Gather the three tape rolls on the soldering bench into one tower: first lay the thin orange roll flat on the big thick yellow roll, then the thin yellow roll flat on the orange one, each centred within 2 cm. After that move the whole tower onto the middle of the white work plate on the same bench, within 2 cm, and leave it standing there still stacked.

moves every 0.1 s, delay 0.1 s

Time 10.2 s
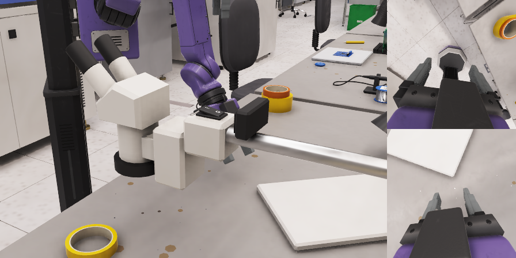C522 R523609468540578452423500436057e485484506 L525553651500600500524500403094e451467677

R436502465493517495500e511510498
R434501468493517496500e504512491
R433501470493517496500e500513486
R432501471494517498500e504516488
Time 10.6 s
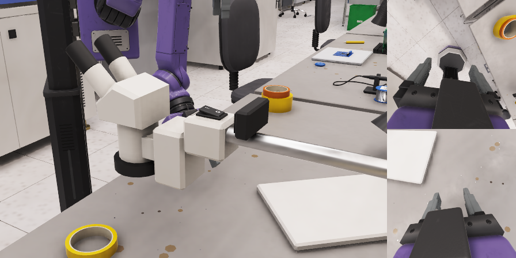C522 R502609456533572439412500452057e488487505 L525553651500600500524500403094e451467677

R432502472496518499500e504516488
R433502469498518500500
R435501466499518500500
R437501461499517500500
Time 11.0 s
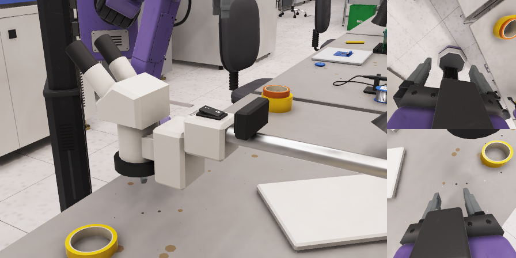C522 R479610446521569430404500471057e489492500 L525553651500600500524500403094e451467677

R440501458500516500500
R445501453e494519482
R451501450500506501500
R455500447
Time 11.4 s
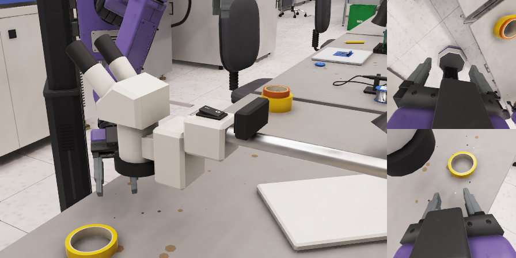C522 R459610432510568428401501487057e485497494 L525553651500600500524500403094e451467677

R460500447
R467499454
R475499463
R485499478
